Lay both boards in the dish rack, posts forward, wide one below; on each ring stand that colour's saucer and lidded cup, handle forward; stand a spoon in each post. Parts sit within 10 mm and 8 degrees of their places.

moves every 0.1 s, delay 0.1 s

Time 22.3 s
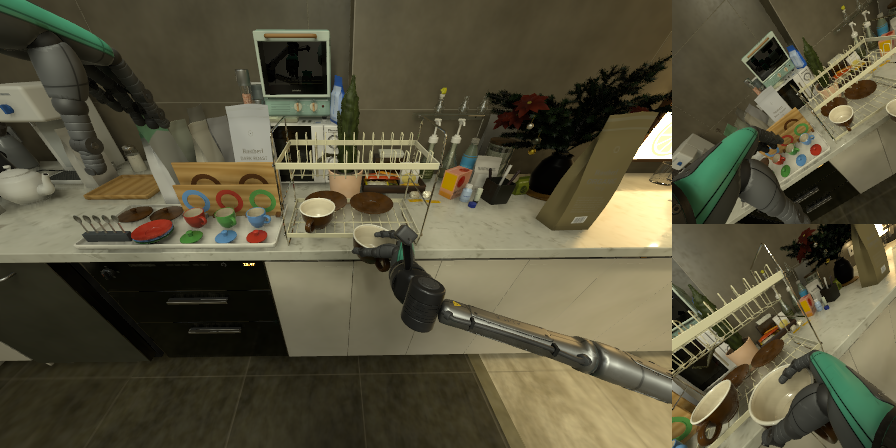C537 R524589351441536572577500564076t514498625i520574627m504604625r488600621l473591609e605573264 L437519320501599517499517401096t515512623i521394624m504394625r487393622l472396602e376519245 E500530

R560501499501507500500e530475469
R560501501500507500500r500492502
R560501501500507500500
R559502500500507500500
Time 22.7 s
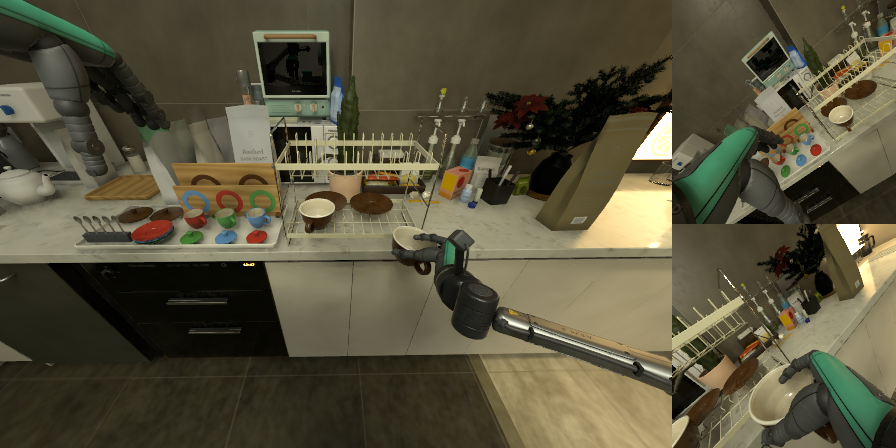C537 R547590350447536577583500556076t514498625i520574627m504605625r488600622l473591609e617564251 L437519320500599517499517401096t515512623i521394624m504394625r487393622l472396602e375519245 E500530

R558501500500507500500t500536500r500493501
R554501501500506500500e512481475
R549501501500505499500e508489476
R545501500500505499500e505496477
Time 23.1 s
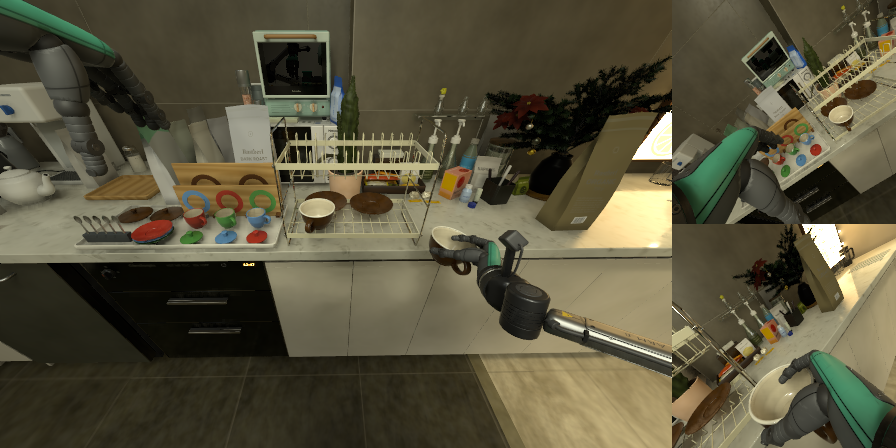C537 R570591351454536581587500549076t515498625i520574627m504605625r487600622l473591609e624555240 L437519320500599517499517401096t515512623i521394624m504394625r487393622l472396602e375519245 E500530

R543500500500505500500e504498478
R543501500500505500500e503500479
R545500501501506500500e502500481
R549500501501506500500e501501481
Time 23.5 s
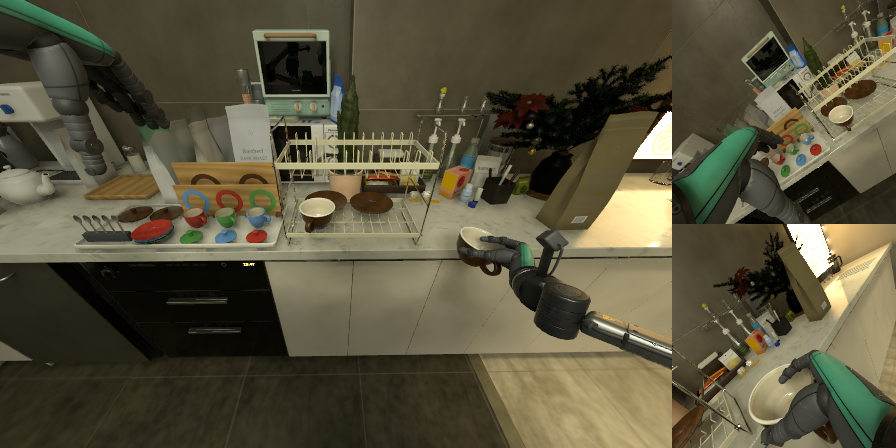C537 R588592351459536584590500544076t515498625i520574627m504605625r487600622l473591609e625553231 L437519320500599517499517401096t515512623i521394624m504394625r487393622l472396602e375519245 E500530

R553500501501506500500e499508480
R557501500500507500500e496519478
R558500505500507500500e493527484
R556502514500507500500e491530497
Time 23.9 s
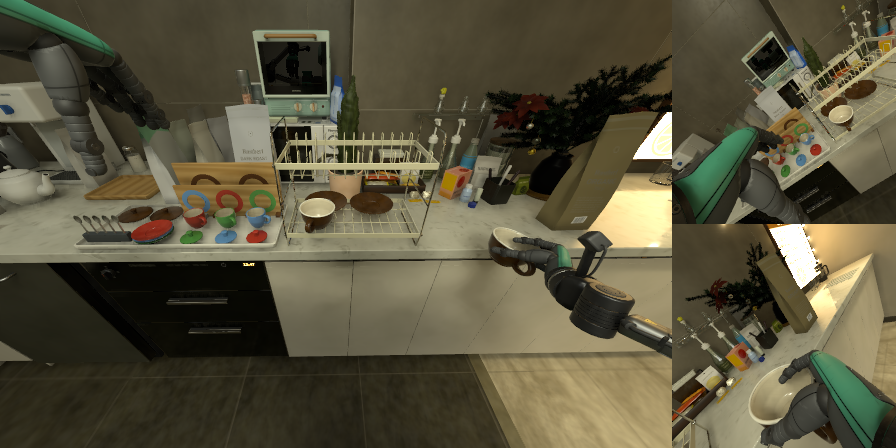C537 R610593351466536587593500536076t515498625i520574627m504605625r487600622l473591609e625556223 L437519320500599517499517401096t515512623i521394624m504394625r487393622l472396602e375519245 E500530

R545505526501505500500e489532514
R529506537501504500500e485534529
R515508544e481535538
R507507550e478529548
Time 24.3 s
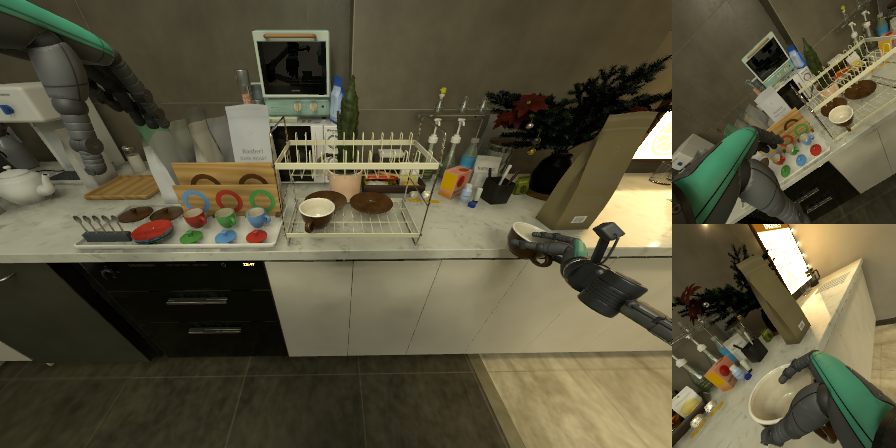C537 R626595362472535589595500530076t515498625i520574627m504605625r487600622l473591609e620569227 L437519320500599517499517401096t515512623i521394624m504394625r487393622l472396602e375519245 E500530

R503508555
R501507559
R500508557
R500512542
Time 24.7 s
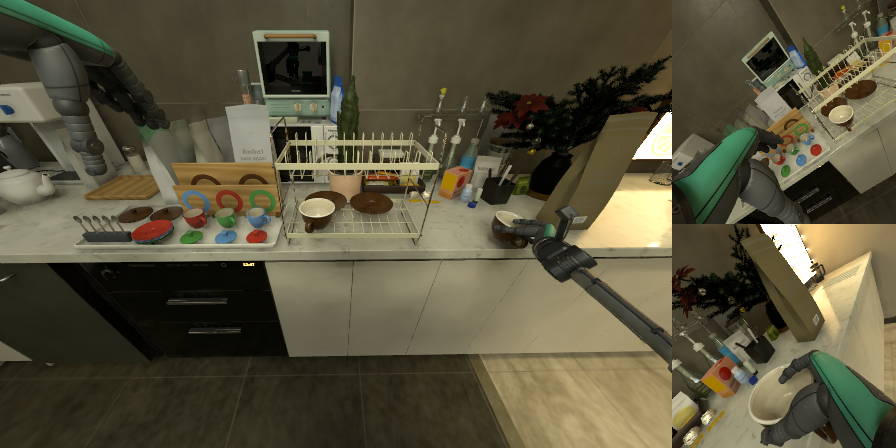C537 R629600384472535589595500530076t515498625i520574627m504605625r487600622l473591609e611579247 L437519320500599517499517401096t515512623i521394624m504394625r487393622l472396602e375519245 E500530

R499515524t500536500m501465497
R499512509
hold
hold
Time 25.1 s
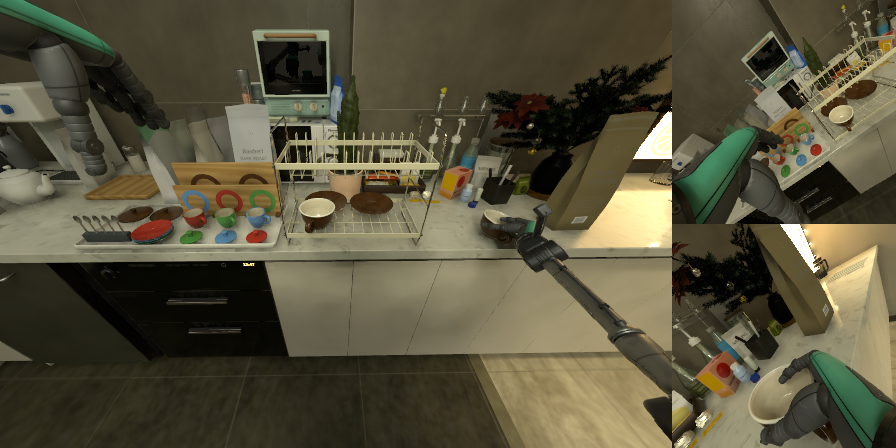C537 R629606393472536589595500530076t516498625i520574627m503605625r487600622l473591609e602580261 L437519320500599517499517401096t515512623i521394624m504394625r487393622l472396602e375519245 E500530

hold
hold
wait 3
R499497499t498536500r501493501
hold
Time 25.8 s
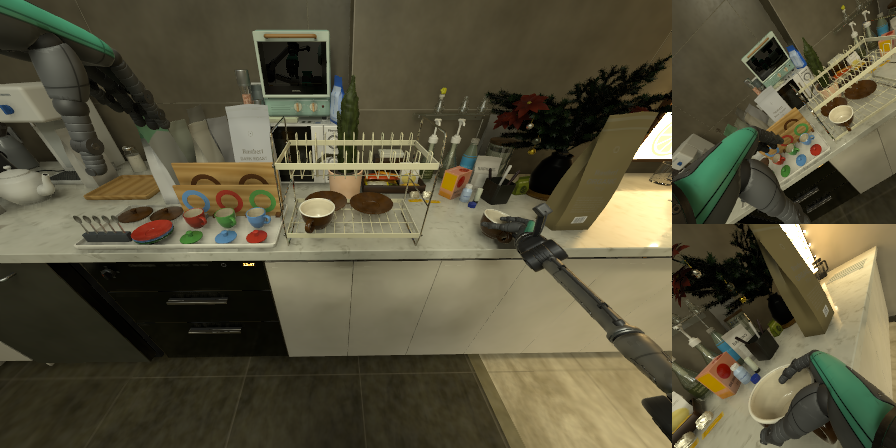C537 R629605393473536589596500529076t516498625i520574627m503605625r487600622l473591609e602580261 L437519320500599517499517401096t515512623i521394624m504394625r487393622l472396602e375519245 E500530

R500498499
hold
hold
R500500500
R500501500
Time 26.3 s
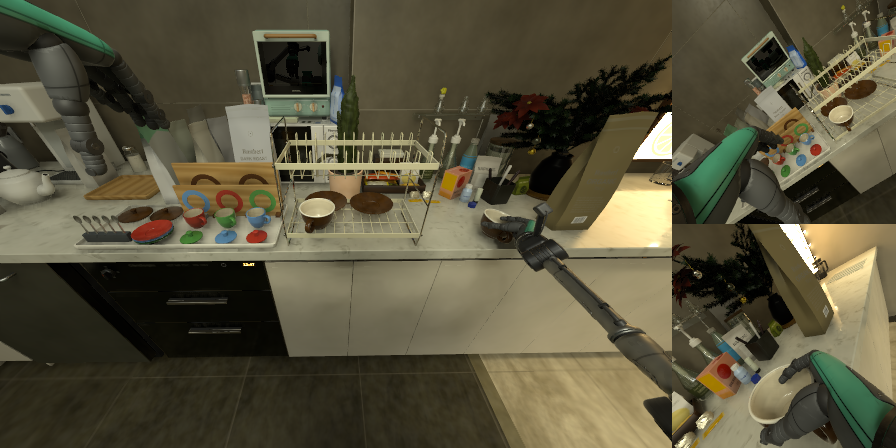C537 R629605393473536589596500529076t516498625i520574627m503605625r487600622l473591609e602580261 L437519320500599517499517401096t515512623i521394624m504394625r487393622l472396602e375519245 E500530

R500503500
R500503499
R500504499
R500505499
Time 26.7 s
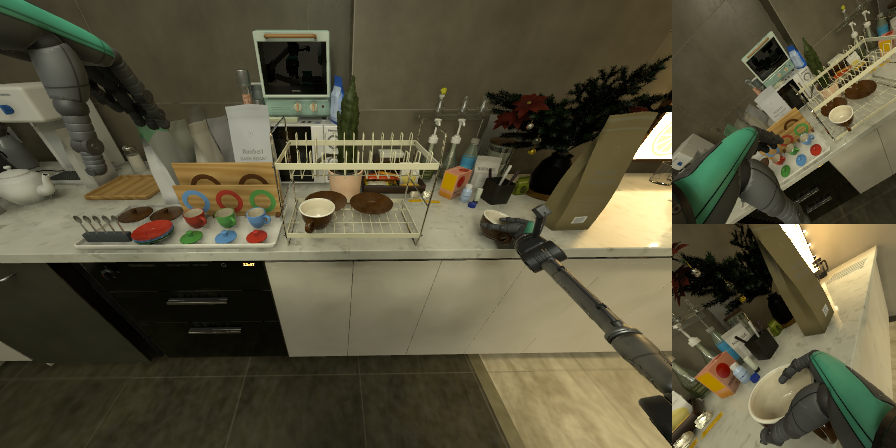C537 R629606393473535589596500530076t516498625i520574627m503605625r487600622l473591609e601581261 L437519320500599517499517401096t515512623i521394624m504394625r487393622l472396602e375519245 E500530

R500499500
hold
hold
hold
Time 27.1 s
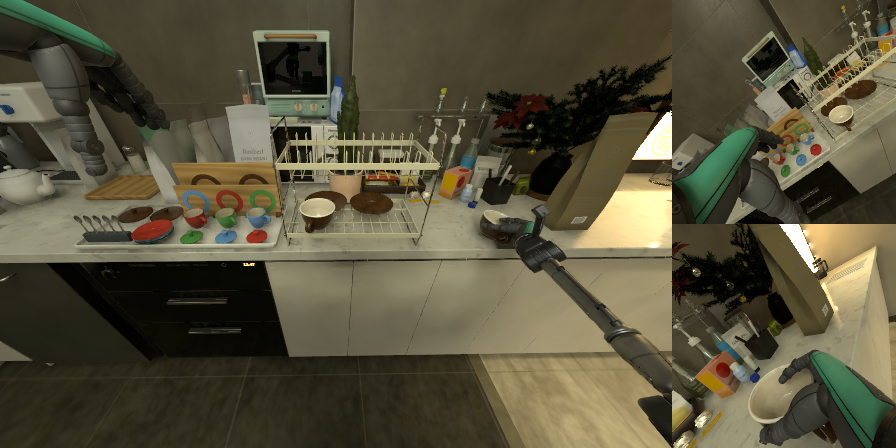C537 R629606393473536589596500530076t517498626i520574627m503605625r487600622l473591609e601581261 L437519320500599517499517401096t515512623i521394624m504394625r487393622l472396602e375519245 E500530

Rt496536500r502493501
R500499499
Rt496531501m502472501r501494501l500501500
Rt499513502m501487501r500498501
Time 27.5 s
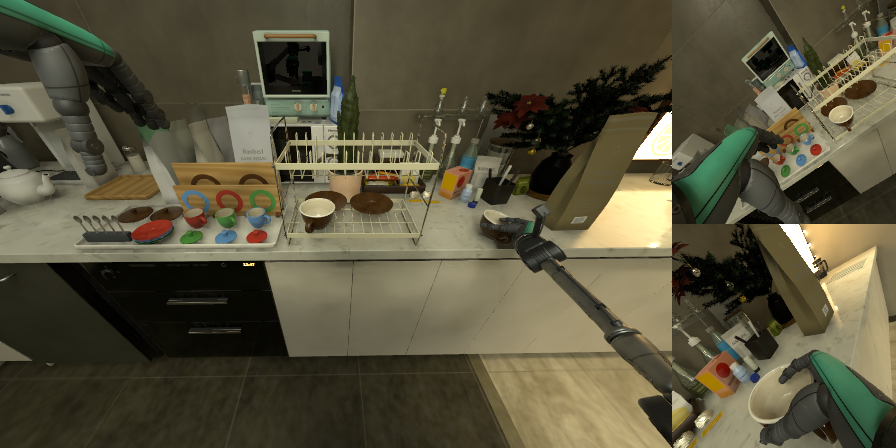C537 R629606393473536589596500530076t516498625i520574627m503605625r487600622l473591609e601581261 L437519320500599517499517401096t515512623i521394624m504394625r487393622l472396602e375519245 E500530

Rt501500500m500499500r499500500
Rt501499500i500501500m500500499r500501500
Rt500499500i500503500m500500499l500502499
Rt500499500i500504500m500501499r500502500
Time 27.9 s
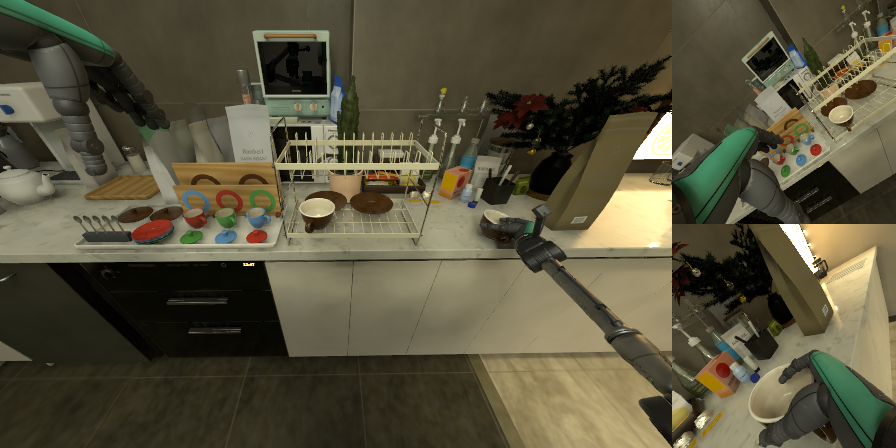C537 R629606393473536589596500529081t517496625i520574627m503608625r486602622l473592608e601581261 L437519320500599517499517401096t515512623i521394624m504394625r487393622l472396602e375519245 E500530

Rt500497499i500505499m500503498r500504500l500505498
Rt500489496i500512499m501509494r501511496l500510495
Rt499481491i501521499m501514491r501513493l500510495
Rt503476485i501527497m501513490r501513491l500513492
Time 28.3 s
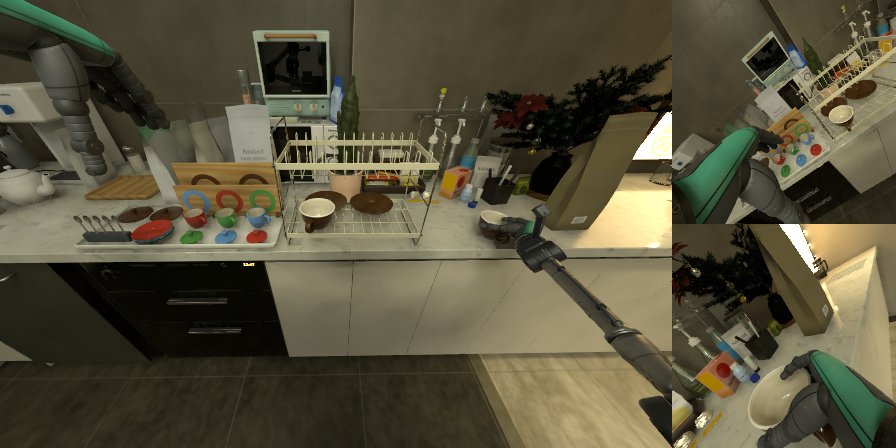C537 R629606393473535589596500530096t516487623i520584626m503614620r487610620l473600605e601581261 L437519320500599517499517401096t515512623i521394624m504394625r487393622l472396602e375519245 E500530

Rt500482488i501532489m500513489r500511491l499514490
Rt498494496i501530485m500508494r500509493
Rt498500500i500522486m500503499r500504498l499506495
Rt499505503i500507495m500498502r500500501
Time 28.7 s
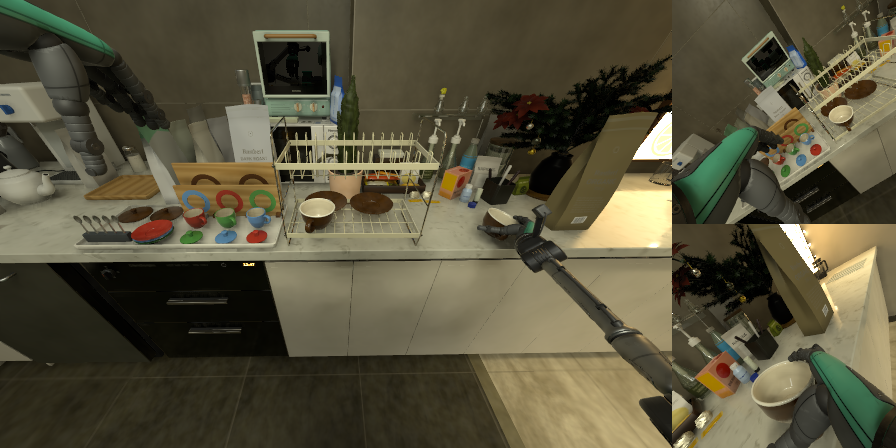C537 R629606393473536589596500529096t515469612i521626612m504629610r487625609l471615594e601581261 L437519320500599517499517401096t515512623i521394624m504394625r487393622l472396602e375519245 E500530

R500500500t500505503i500495503m500496503r500497503l500501499
Ri500492505m500496503r500496503
Ri500494504m500496504
Rm500495504
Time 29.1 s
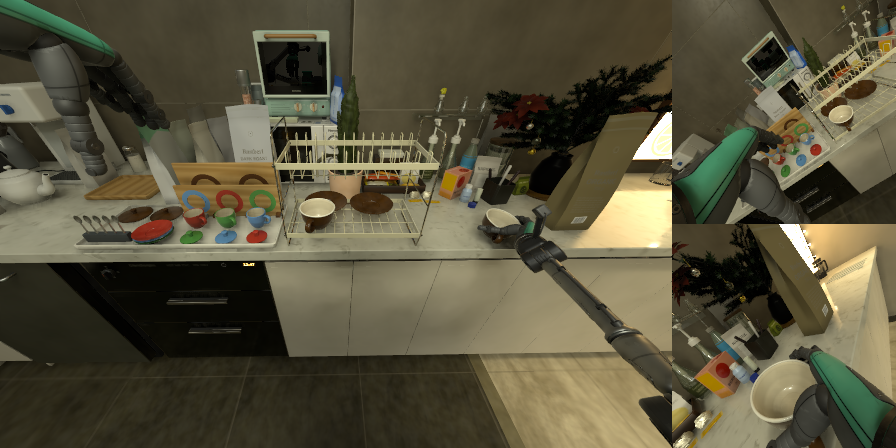C537 R629606393473536589596500529096t516474615i521620615m504624614r487621613l471616593e601581261 L437519320500599517499517401096t515512623i521394624m504394625r487393622l472396602e375519245 E500530

Rm500495503r500499501
Rm500497502
hold
R500500500
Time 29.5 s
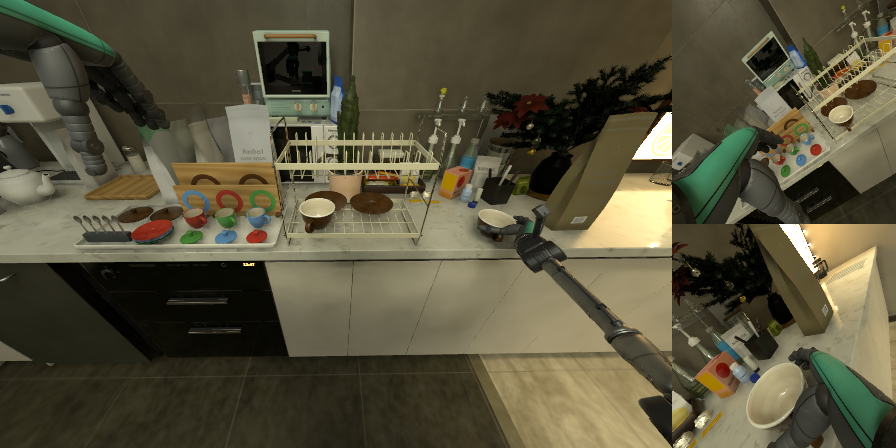C537 R629606393473536589596500529096t515475615i521619616m504620617r488620614l471616593e601581261 L437519320500599517499517401096t515512623i521394624m504394625r487393622l472396602e375519245 E500530

hold
hold
hold
hold
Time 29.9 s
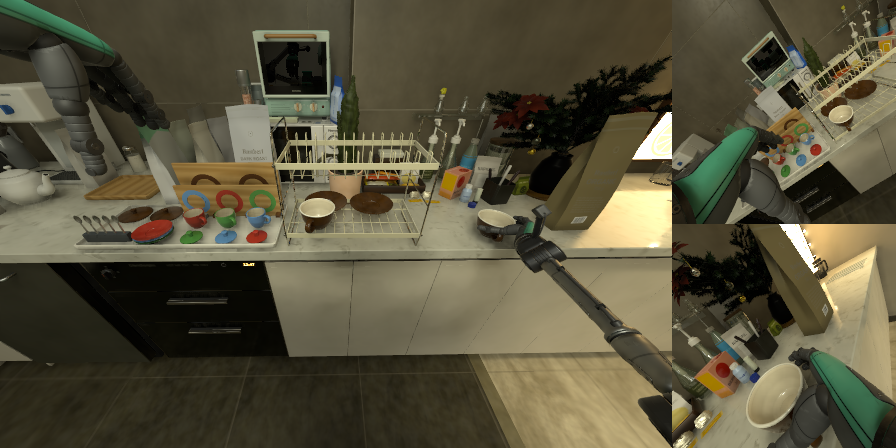C537 R629606393473536589596500529096t515475615i521619616m504620617r488620614l471616593e601581261 L437519320500599517499517401096t515512623i521394624m504394625r487393622l472396602e375519245 E500530

hold
R504498487t500499499i500501499r500501499l500501499
R509496473
R512494462
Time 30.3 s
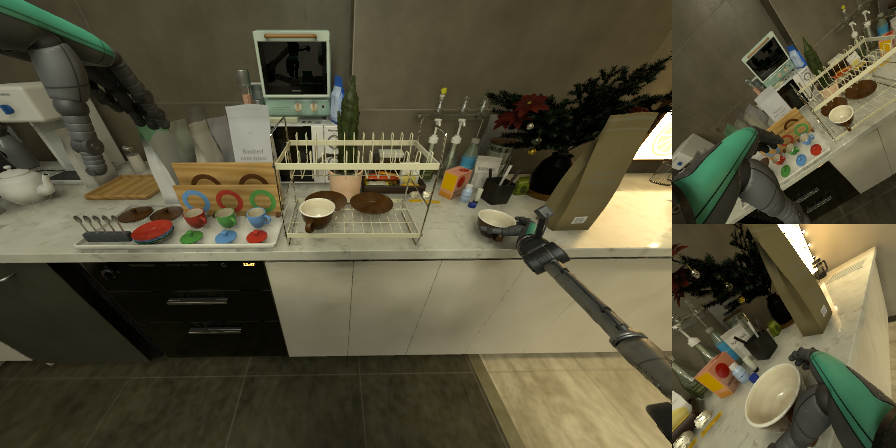C537 R630606390473536589596500529096t515474615i521619616m504620617r488620613l471617592e602581260 L437519320500599517499517401096t515512623i521394624m504394625r487393622l472396602e376519245 E500530

R511491458
R507486453e528488451
R503481450
R498478449
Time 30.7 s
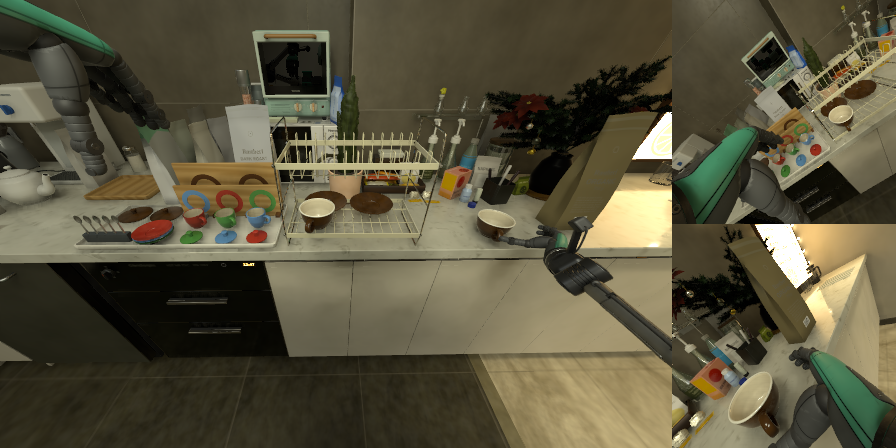C537 R633600370473536589596499529096t515474615i521620615m504620617r487621613l471617592e615578237 L437519320500599517499517401096t515512623i521394624m504394625r487393622l472396602e375519245 E500530

R491477451
R474480461
R458485474e499501474
R447492488500501500500e493512491
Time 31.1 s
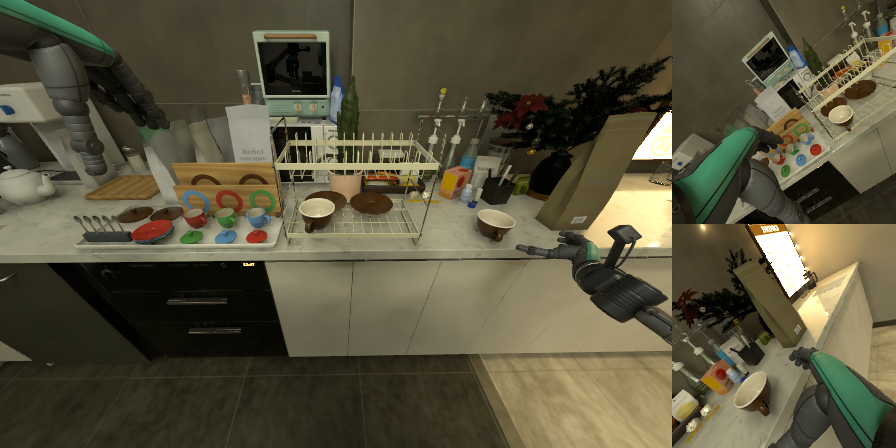C537 R626593356473536589596500529096t515474615i521620615m504620617r487621613l471617592e619573223 L437519320500599517499517401096t515512623i521394624m504394625r487393622l472396602e375519245 E500530

R443495497e490517504
R441497502500501501500e488521512
R442497503e485523516
R442498502500501500500e482524519
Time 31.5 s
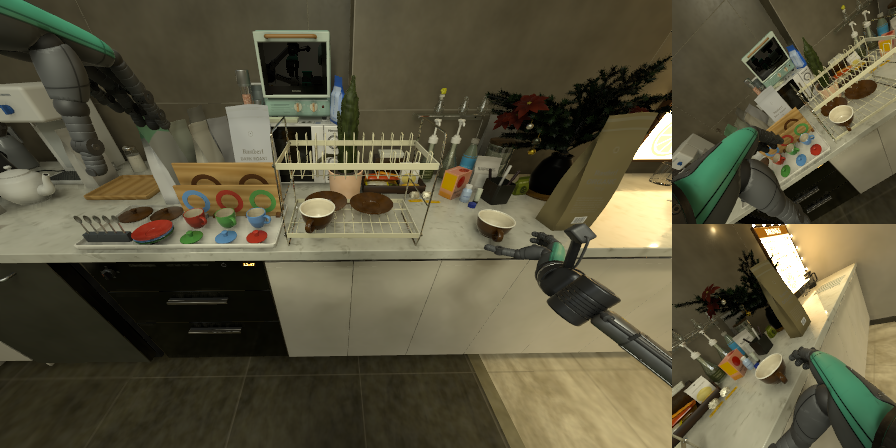C537 R601591354475536590596500527096t515474615i521620615m504620617r487621613l471617592e614581224 L437519320500599517499517401096t515512623i521394624m504394625r487393622l472396602e375519245 E500530

R441497502e479525521
R441497502500501500500e475526523
R441497503e471526524
R441497503e468525525
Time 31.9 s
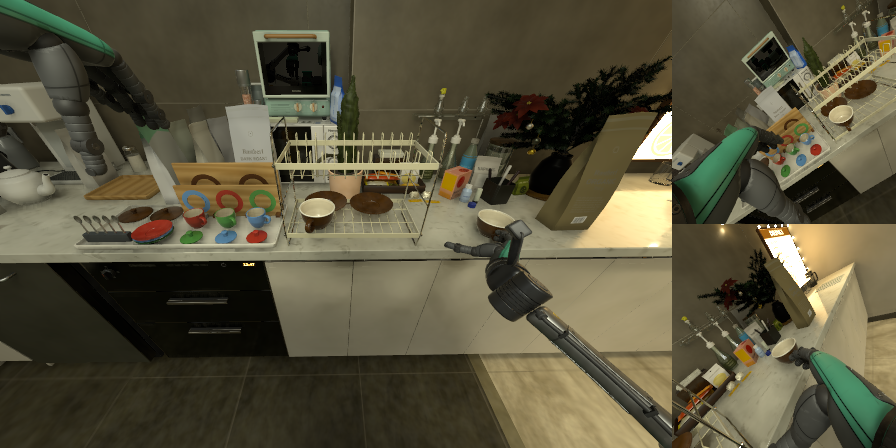C537 R581590355476536590597500525096t515474615i521620615m504620617r487621613l471617592e607589231 L437519320500599517499517401096t515512623i521394624m504394625r487393622l472396602e375519245 E500530

R442497502500500500500e466523525
R442498501500501500500e463520526
R442497502e461517526
R442497502500501500500e459514525
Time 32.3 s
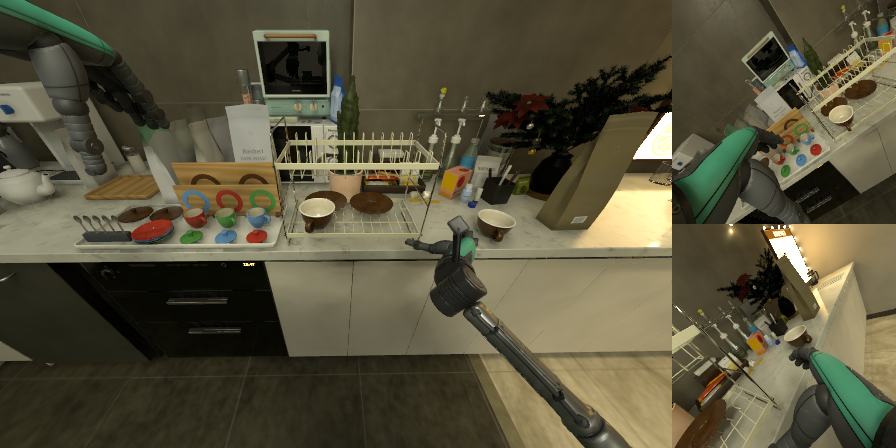C537 R558589356478536591597500524096t515474615i521620615m504620617r487621613l471617592e593599241 L437519320500599517499517401096t515512623i521394624m504394625r487393622l472396602e375519245 E500530

R442497502e458512525
R442497502500501500500e456508524
R442498502e456505522
R442497502500501500500e455501521
